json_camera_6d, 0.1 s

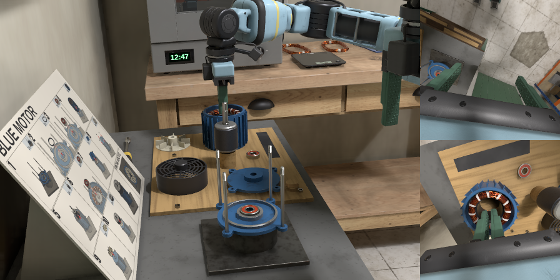R 33 -78 1225, 5 93 37, 9 36 -93, 6. L 261 -12 617, 6 93 36, 29 33 -90, 110. Base. Camera 479, -6 -93 -36
{"right": {"position": [0.033, -0.078, 1.225], "rotation": [0.994, -0.084, 0.064, 0.090, 0.363, -0.927], "gripper": 0.006}, "left": {"position": [0.261, -0.012, 0.617], "rotation": [0.954, -0.158, 0.254, 0.293, 0.333, -0.896], "gripper": 0.110}, "base": [0.000, 0.000, 0.000]}

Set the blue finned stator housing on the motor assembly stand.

{"right": {"position": [0.035, -0.047, 1.237], "rotation": [0.994, -0.086, 0.068, 0.095, 0.362, -0.927], "gripper": 0.008}, "left": {"position": [0.261, -0.012, 0.617], "rotation": [0.954, -0.158, 0.254, 0.293, 0.333, -0.896], "gripper": 0.110}, "base": [0.000, 0.000, 0.000]}
